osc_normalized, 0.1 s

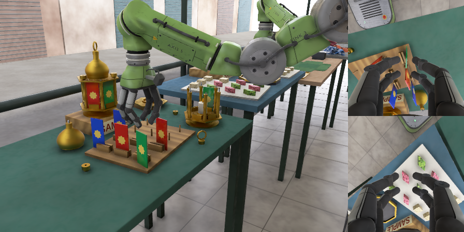R 392 -460 203, 0 0 -100, 61 79 0, 28, tips 19 -22 146, 18 22 146, -18 22 146, -18 -22 146. L 449 330 152, 0 -1 -100, 23 97 -1, 24, tips 19 20 146, 18 -20 147, -18 -20 146, -18 20 146. Base. Camera -38 878 422, 54 -77 -34, -82 -57 0

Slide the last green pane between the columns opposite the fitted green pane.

[0.000, 0.000, 0.000, 0.000, 0.000, 0.000, 0.55, 0.000, 0.000, 0.000, 0.000, 0.000, 0.000, 0.000, 0.000, 0.000, 0.000, 0.000, 0.000, -0.002, 0.005, -0.021, 0.000, 0.000, 0.000, 0.62, 0.000, 0.000, 0.000, 0.000, 0.000, 0.000, 0.000, 0.000, 0.000, 0.000, 0.000, 0.000, 0.000, 0.000, 0.000]
